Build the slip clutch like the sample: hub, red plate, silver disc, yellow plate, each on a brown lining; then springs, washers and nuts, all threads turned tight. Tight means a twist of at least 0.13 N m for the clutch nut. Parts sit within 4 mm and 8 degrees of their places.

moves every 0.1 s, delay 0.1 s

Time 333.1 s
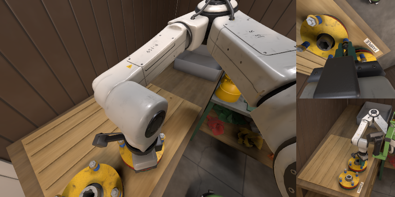C544 R497591276500600500502500400016e544514341

R499499500501561500500
R499499500501560500500
R499499500500560500500
R500500500500560500500
R500500500500560500500
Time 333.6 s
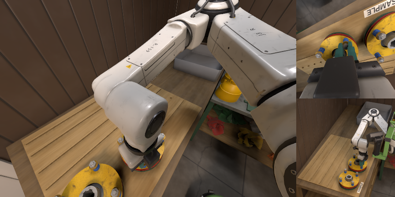C544 R497591276500600500407500463016e544512341

R500499500500560500500
R500499500500560500500
R500500500500556499510
R500499500500536499509
R500499500500514500500
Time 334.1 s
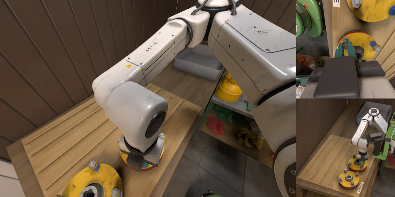C544 R497591276500600500410500545016e543511341

hold
hold
R500500500
hold
hold
R500500500500476500500
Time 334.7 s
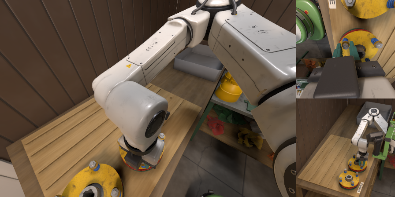C544 R497591276500600500411500546025e544511341

R500500500500452500500
R500500500500441500500
R500499500500440500500
R500499500500440500500
R500500500500440500500
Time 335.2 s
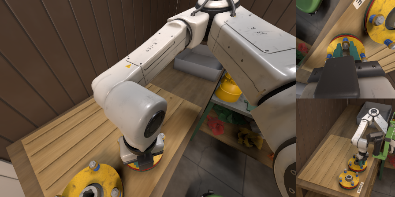C544 R497591276500600500412500452025e543512341

R500500500500440501500
R500500500500440501500
R501499500500440500500
R500499500500440500500
R500500500500440500500
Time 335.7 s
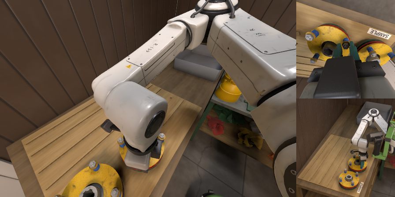C544 R497591276500600500502500400025e544513341

R500500500500440500500
R500500499500440500500
R500500499500440500500
R500500500500439500500
R500499500500440500500
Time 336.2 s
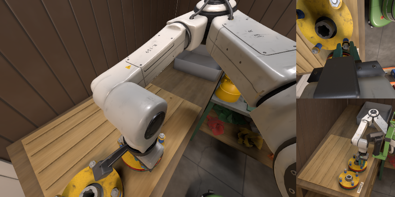C544 R497591276500600500594500466025e543514341

R500499500499440500500
R501500500499440500500
R501500500500440500500
R500500500500440500500
R500500500500440500500
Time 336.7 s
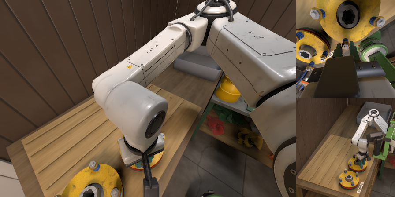C544 R497591276500600500574500568025e544515341

R500500500500440500500
R500499500500440500500
R500499500500444500475
R500500500500464500500
R500500500500486500500
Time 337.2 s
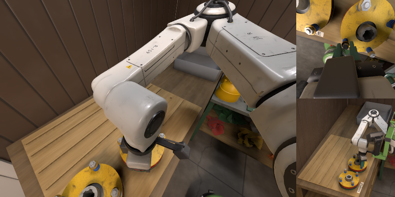C544 R497591276500600500497500600023e544515341

hold
hold
hold
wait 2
R500500500500524500500
R500500500500548500500
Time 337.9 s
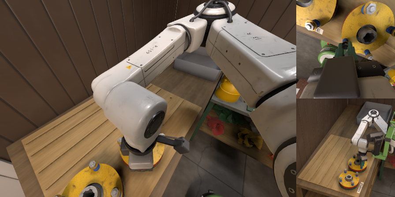C544 R497591276501600500508500600016e544515341

R500500500500559500500
R500500500500560500500
R500500500500560500500
R500500500500560500500e501501500
R500500500501560500500
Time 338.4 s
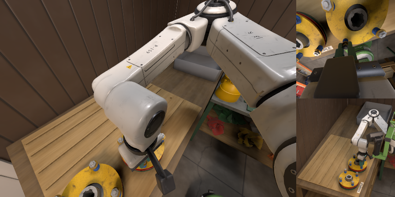C544 R497592276500600500587500549016e544515341

R500500500501560500500
R500500500500560500500
R500500500500560500500
R500500500500560500500
R500500500500560500500
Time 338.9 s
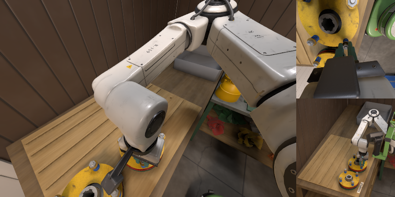C544 R497592277500600500577500436016e545515342

R500500500500561500500
R500500500500561500500
R499500500500560500500
R499500500500560500500
R499500500500560500500
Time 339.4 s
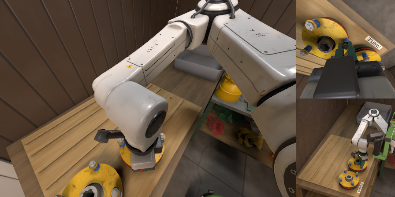C544 R497592277500600500479500402016e545513342

R500500500500560500500
R500500500500560500500
R500500500500560500500
R500500500500560499500
R500500500500560499500
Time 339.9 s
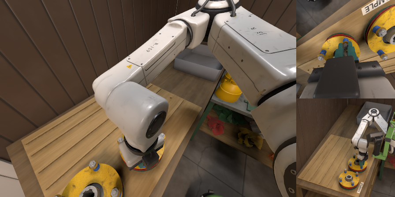C544 R497592277500600500407500463016e544512341

R500500500500560500500e500500500
R500500500500556500510
R500500500500536500509
R500499500500514499500
hold
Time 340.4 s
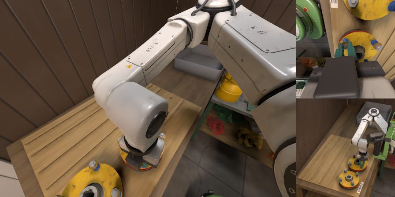C544 R497592277500600500412500547017e544512341

R500500500500500500500
R500500500
hold
hold
R500500500500476500500
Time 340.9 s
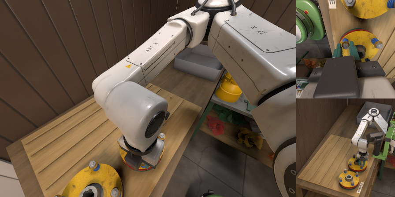C544 R497592277500600500412500547025e544512341

R500500500500452500500
R500500500500441500500
R500499500500440500500
R500499500500440500500
R500500500500440500500
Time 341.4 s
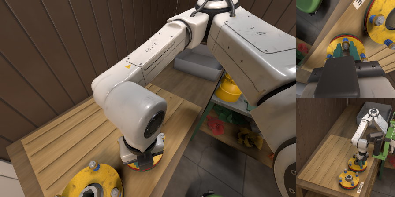C544 R497592277501600500418500443025e544513341

R500500500500440501500
R500500500500440501500
R501499500500440500500
R500500500500439500500
R500500500500440500500
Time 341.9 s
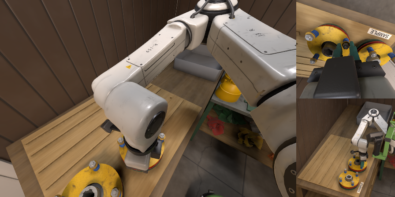C544 R497592277500600500502500400025e544514342

R500500500500440500500
R500499500500440500500
R500499500500440500500
R500500500500440500500
R500500499499440500500
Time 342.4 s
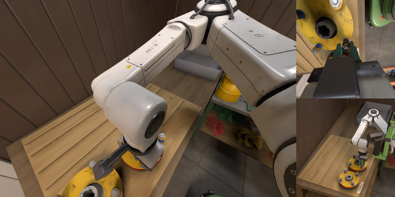C544 R497592277500600500589500455025e544514342

R501500500499440500500
R501500500500440500500
R500500500500440500500
R500500500500440500500
R500499500500440500500
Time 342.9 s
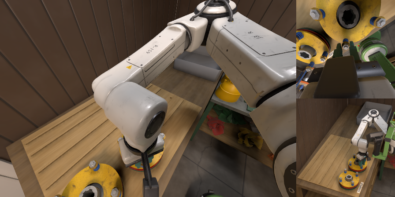C544 R497592277500600500581500559025e545516342

R500499500500440500500
R500500500500440500500
R500500500500444500475
R500500500500464500500
R500500500500486500500
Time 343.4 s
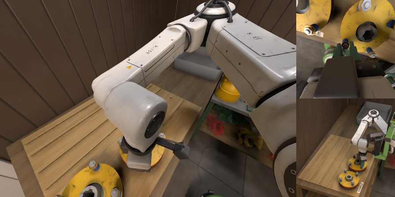C544 R497592277500600500499500600025e545516342

hold
hold
hold
R500499500
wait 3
R500499500500524500500
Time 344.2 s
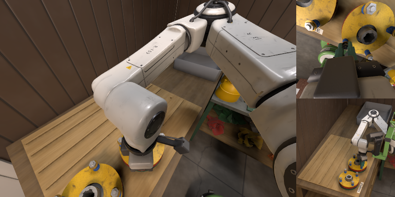C544 R497592277500600500497500600016e545516342

R500499500500548500500
R500499500500559500500
R500499500500560500500
R500499500500560500500
R500499500500560500500
